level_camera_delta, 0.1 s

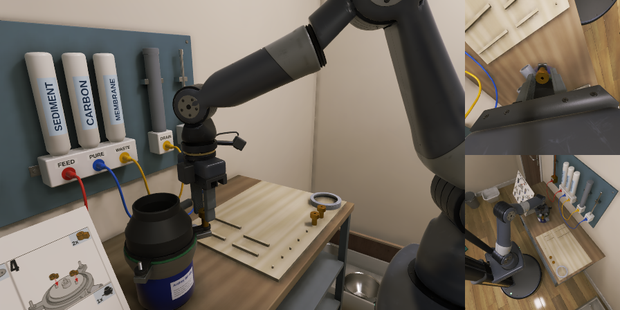R -70 286 539, 0 100 1, 62 1 -79, 34. Base. Camera 457, -1 29 96, 100 4 0

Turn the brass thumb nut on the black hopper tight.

R500500500500442500500 B500500500
